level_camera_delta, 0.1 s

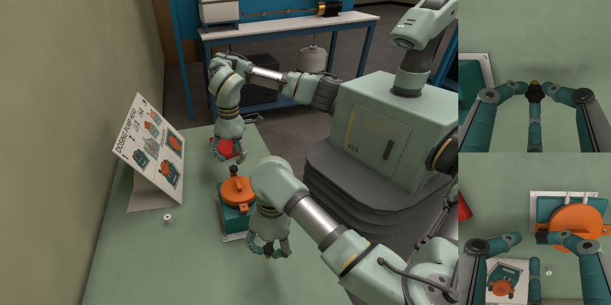R -24 490 628, 0 100 1, -31 1 -95, 43, tips 0 -30 146, 26 14 147, -26 15 147. L 59 569 352, 0 100 0, 66 0 -75, 24, tips 0 20 147, 17 -9 146, -18 -10 147. Base. Camera 669, -4 60 80, 100 7 0

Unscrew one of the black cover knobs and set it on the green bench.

R501503484500503500501t500500500i500500500m500500500 L501549499500500500485t500497498i496503498m504502498 B500500500
